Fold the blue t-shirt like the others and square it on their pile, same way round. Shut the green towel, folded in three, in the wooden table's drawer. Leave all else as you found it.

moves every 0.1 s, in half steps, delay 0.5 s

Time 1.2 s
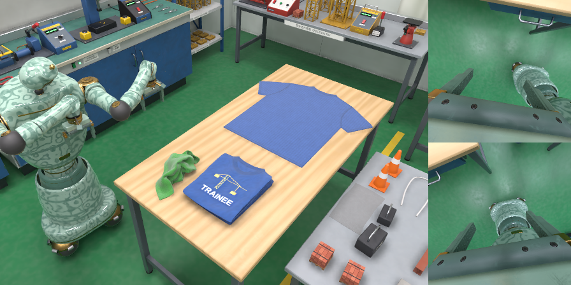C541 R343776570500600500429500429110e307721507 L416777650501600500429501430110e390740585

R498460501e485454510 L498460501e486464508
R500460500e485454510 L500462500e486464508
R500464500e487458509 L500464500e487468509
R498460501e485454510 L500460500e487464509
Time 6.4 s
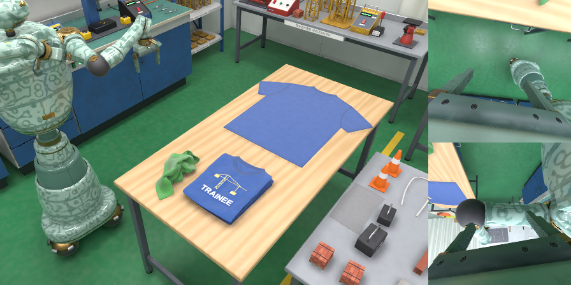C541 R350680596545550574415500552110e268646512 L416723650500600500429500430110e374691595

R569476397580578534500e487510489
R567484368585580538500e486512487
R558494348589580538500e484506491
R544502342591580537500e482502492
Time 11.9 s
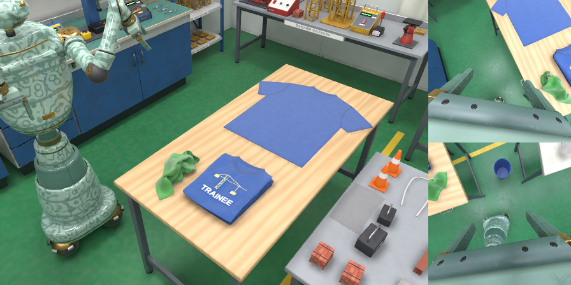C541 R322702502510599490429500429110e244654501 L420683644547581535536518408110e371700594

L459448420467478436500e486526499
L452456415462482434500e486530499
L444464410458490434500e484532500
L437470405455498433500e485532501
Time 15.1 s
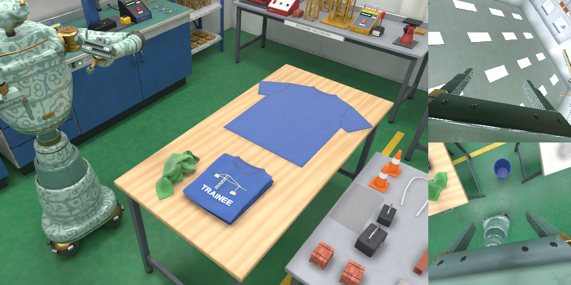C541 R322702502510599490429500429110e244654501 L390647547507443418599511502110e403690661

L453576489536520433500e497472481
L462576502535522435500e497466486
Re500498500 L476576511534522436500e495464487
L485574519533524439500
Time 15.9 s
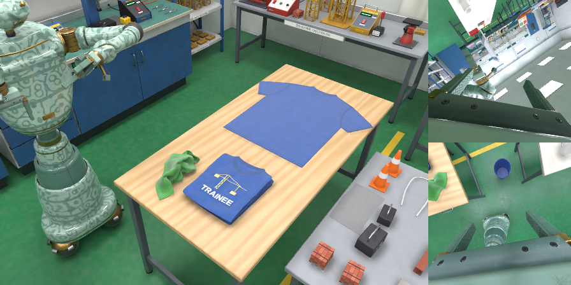C541 R322701502510599490429500429110e244654501 L366677535459515410555425462110e403677655

R498498501 L524544544529524453500e491466491
L531536545528524455500
L534530545528522460500
L535522544527522462500
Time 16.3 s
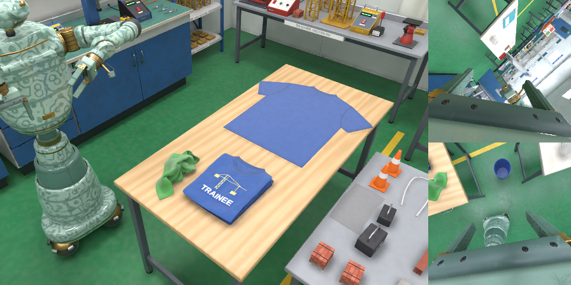C541 R322702502510599490429500429110e244654501 L366692541459552425513422439110e401671653

L535518544524520464500
L536512542523520467500
L535506540522518470500
L536502537521516472500
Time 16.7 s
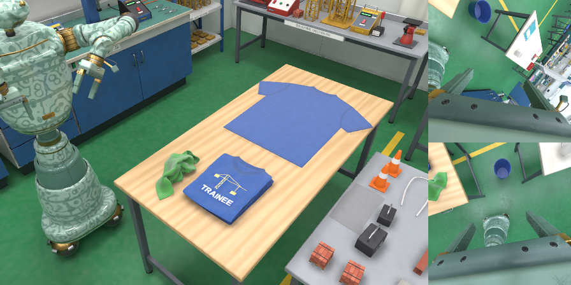C541 R322702502510599490429500429110e244654501 L371700550469578445476438426110e400665651

L534498534521516475500
L532496533520514478500
L528494530517512482500
L526494527514512483500
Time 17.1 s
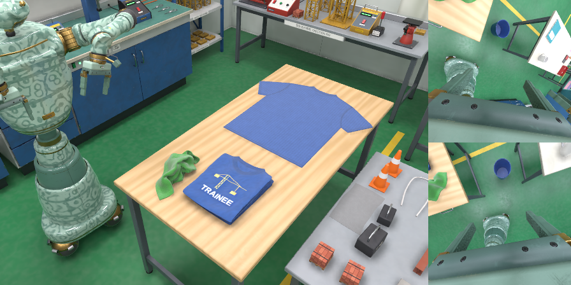C541 R322702502510599490429500429110e244654501 L379704559484592463451460422110e398660651

L521492523513510486500
L519492519511508487500
L515492515509506488500
L511494512509506491500
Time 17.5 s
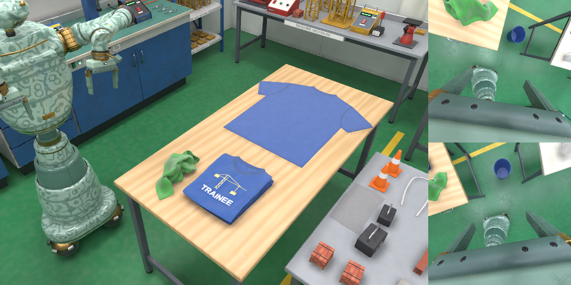C541 R322702502510599490429500429110e244654501 L387704566498598478437482424110e397656650

L507496510506504494500
L506498506
L502498504502500499500
hold
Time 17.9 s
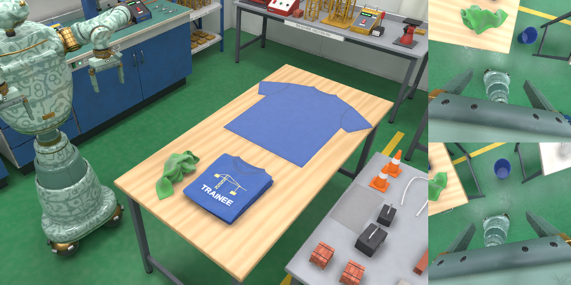C541 R322702502510599490429500429110e244654501 L392702571506599486431495428110e395654650

hold
hold
hold
hold
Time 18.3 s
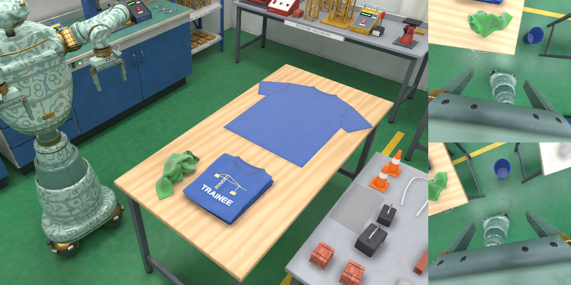C541 R322702502510599490429500429110e244654501 L393702572510599490429500430110e395653650

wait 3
B500502500
B500505500
B500509500
B500512501
B500516501
B500519501
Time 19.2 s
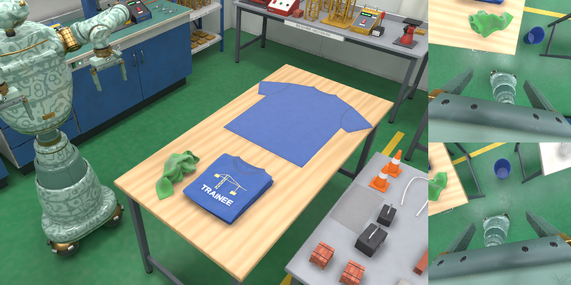C541 R322702502510599490429500429110e245654501 L393701572510599490429500430110e395653650

L499498503 B500522501
B500525502
B500528502
B500531502
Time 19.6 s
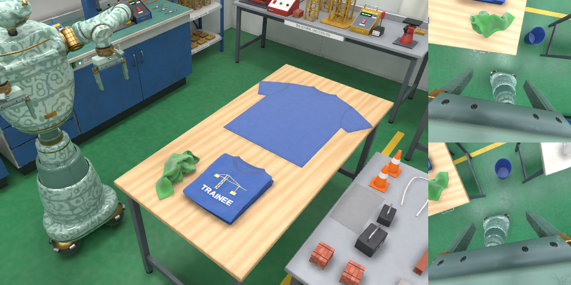C541 R325702505510599490429500429110e248654505 L396701575510599490429500430110e399653654

L501500502 B499534501
B499537502
B500540502
B500542502
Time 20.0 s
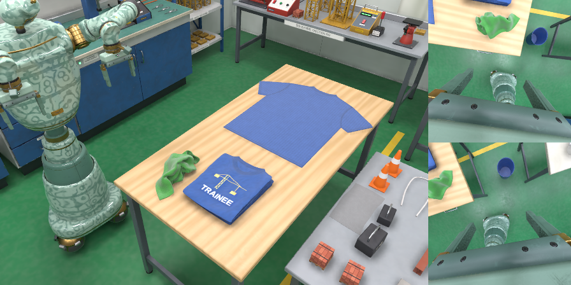C541 R333702512510599490430500429110e256654512 L403701583510599491429500429110e406653662

B500544502
B500547503
B500549503
B499551503
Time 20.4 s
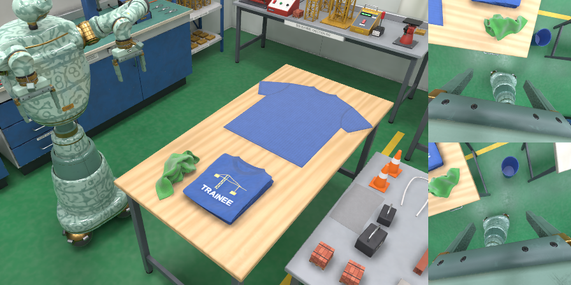C541 R345701525510599490430500429110e268654523 L416701596510599491430500429110e417653673

B499554503
B499555503
B500557503
B500558503
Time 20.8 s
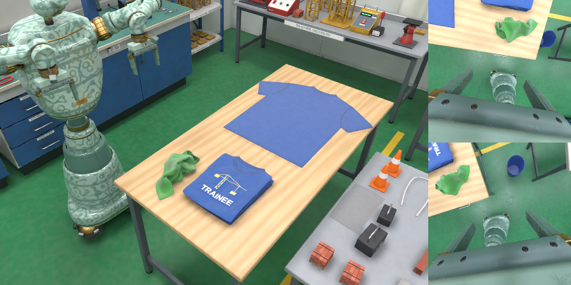C541 R360702539510599490430500428110e283654537 L430701611510599491430500428110e430653688

B500559503
B499560503
B499562503
B500562503
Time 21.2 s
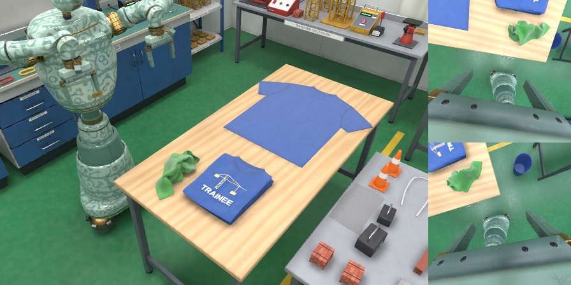C541 R375701554510599491431500428110e300654554 L444701627510599491431500428110e446653707

B500563504
B500563504
B499563503
B499563503
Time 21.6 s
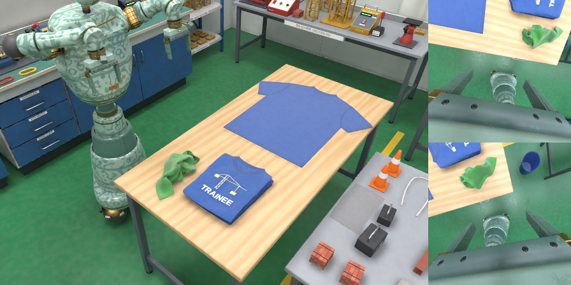C541 R394702573510599491432500427110e318654572 L462701646510599491432500427110e463653726

B499563503
B500563504
B500562504
B500562503
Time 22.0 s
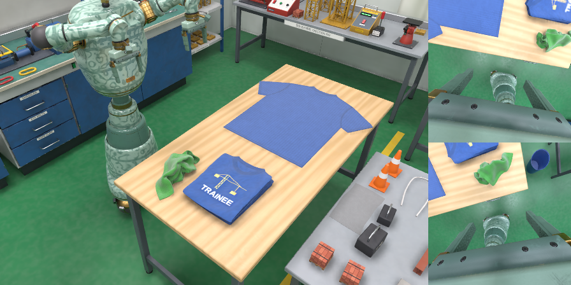C541 R416702596510599491433500426110e338654592 L484701670510599491432500426110e481653747

B499561503
B499560503
B499559503
B500557503
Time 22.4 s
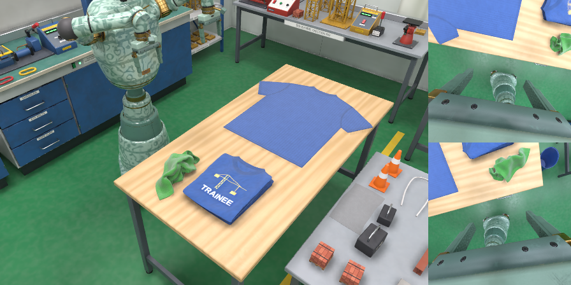C541 R435702617511599491433500425110e357654611 L502701691510599491433500426110e499653769

B500555503
B500554503
B500552503
B499550503
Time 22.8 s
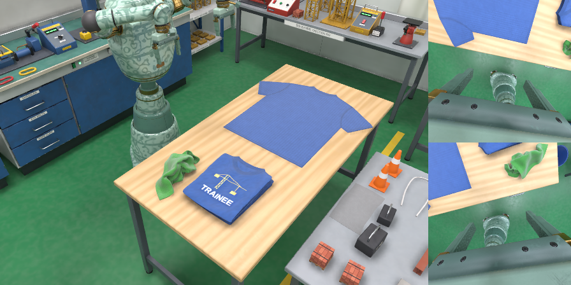C541 R453701637511599491434500425110e375654631 L519701712510599491434500425110e516653789

B499548503
B500546502
B500543502
B500540502
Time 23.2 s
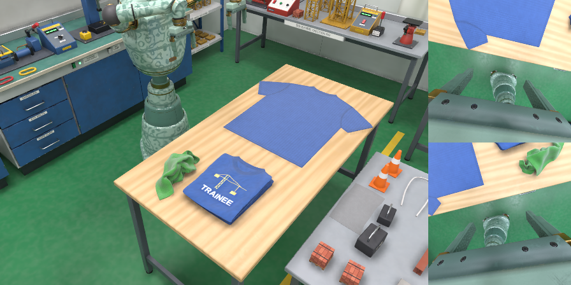C541 R468702652511599491435500424110e392654648 L533701728510599491434500425110e531653807

B500538502
B500535502
B499532502
B500529502
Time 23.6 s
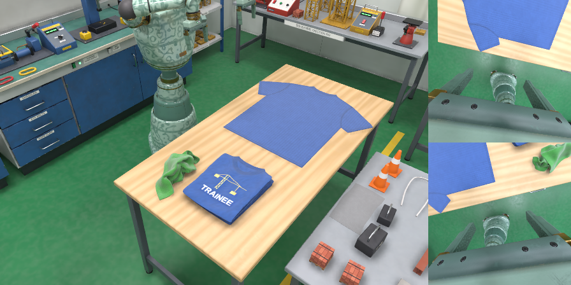C541 R481701669511599491435500424110e405654663 L547701744511599491435500424110e543653823

B500526501
B500523501
B500520501
B500517501
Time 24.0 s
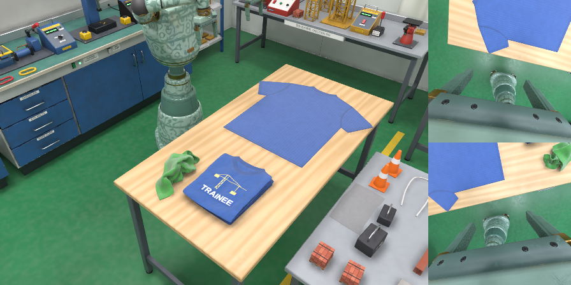C541 R494701682511599491436500423110e416654674 L558701759510599491435500424110e553653836

B500513501
B500510501
B500507500
hold
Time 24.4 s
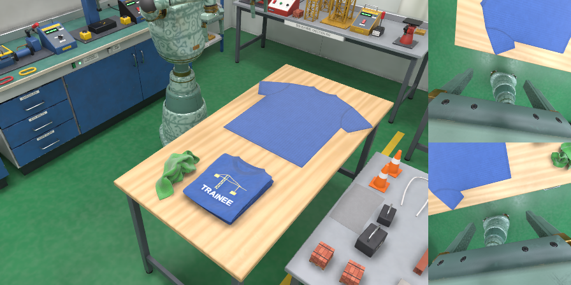C541 R500702689511599491436500423110e423654682 L564701766511599491436500423110e559653844

hold
hold
hold
R501506502 L501506502
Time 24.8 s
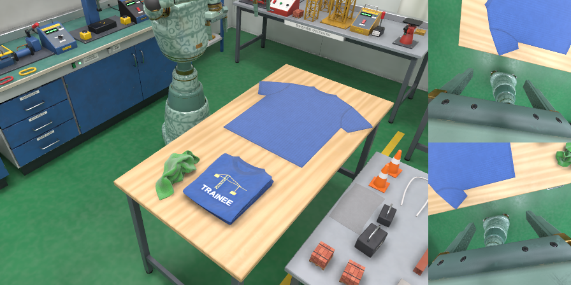C541 R504702694511599491436500423110e426654685 L568701770511599491436500423110e562653848

R501514502e501514497 L501514502e502514499
R500524500e501524497 L500524500e504524498
R499532498e503532496 L499532498e504532498
R500536500e502538495 L499536498e506538499
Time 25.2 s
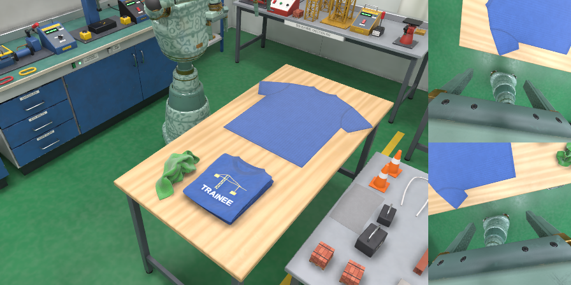C541 R503702694511599491436500423110e426654685 L568701770511599491436500423110e562653848

R500544500e502544492 L500544500e509544500
R500552500e504546491 L501552502e511546499
R500550500e504544491 L500550500e509544500
R500544500e502542492 L500544500e508542498
